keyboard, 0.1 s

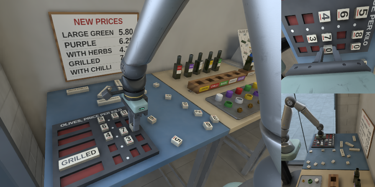R -16 376 421, 0 100 0, -45 0 89, 29. Base. Camera 413, 1 50 86, 100 -2 0

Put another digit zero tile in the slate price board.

> f2 x10
